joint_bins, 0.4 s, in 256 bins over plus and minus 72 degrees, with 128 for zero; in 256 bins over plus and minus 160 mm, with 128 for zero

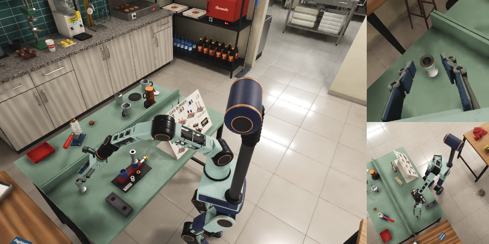R joints -35 46 -30 91 95 30 85, 722 246 130, 59 40 -70, 57 -82 1, 58. Torso joints 370. Base. Camera -18 810 1199, 21 -72 -66, -96 -30 1

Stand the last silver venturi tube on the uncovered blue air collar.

130 135 131 123 134 126 124 108 128 128 128 128
